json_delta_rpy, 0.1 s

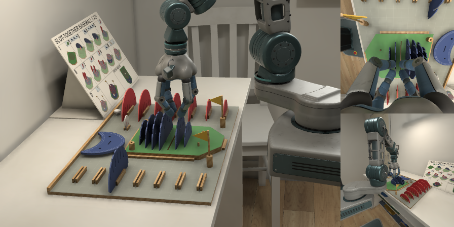R 431 91 877, 2 1 -100, 84 -55 2, 19, tips 0 -19 157, 19 0 157, 0 19 157, -19 0 157. Base. Camera -162 1407 1426, 39 -84 -36, -91 -41 -5

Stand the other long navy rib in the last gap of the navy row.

{"arm": {"position": {"x": 5.4, "y": 18.9, "z": 3.1}, "rotation": {"roll": 0.0, "pitch": 0.2, "yaw": 0.0}}}
